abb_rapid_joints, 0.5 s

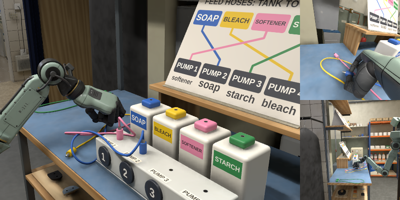R joints -46 12 123 -5 -90 38, 454 418 31, -4 39 -92, 97 23 5, 2, tips 24 40 129, 24 70 131, 8 54 76, -14 51 67. Torso joints 546. Base. Camera 904 -453 443, -31 89 -32, 94 33 0
MoveAbsJ [-46.4,12.2,123.3,-5.1,-90.2,38.3], vmax, fine, tool0;
g_MoveTo 2.5;
Set_thumb [23.6,40.3,128.9];
Set_index [24.2,69.7,131.0];
Set_middle [8.3,54.0,76.2];
Set_ring [-13.6,51.2,67.2];
Set_torso [546.4];
Set_base [0.0,0.0,0.0];

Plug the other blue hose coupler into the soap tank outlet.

MoveAbsJ [-47.4,19.7,125.6,-13.6,-97.4,21.7], vmax, fine, tool0;
g_MoveTo 0.0;
Set_thumb [24.9,63.2,116.0];
Set_index [29.1,47.8,116.8];
Set_middle [8.3,53.3,76.7];
Set_ring [-13.6,51.2,67.0];
